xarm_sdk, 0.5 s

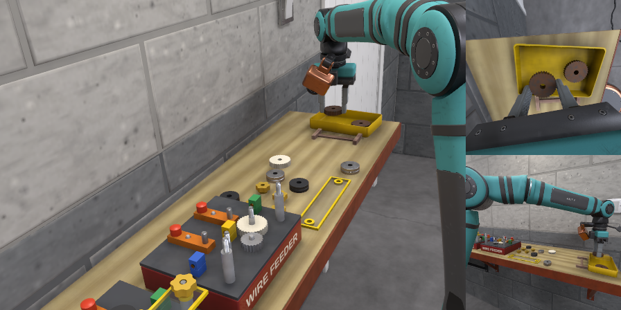R 456 -622 938, 0 0 -100, -100 -8 0, 48. Camera 177 509 1350, 43 -80 -42, -90 -43 -9
arm.set_servo_cartesian([455.9, -622.3, 937.7, 180.0, -0.1, -85.5])
arm.set_gripper_position(371)

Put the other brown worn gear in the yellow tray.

arm.set_servo_cartesian([455.9, -621.1, 925.2, 180.0, -0.1, -85.5])
arm.set_gripper_position(294)
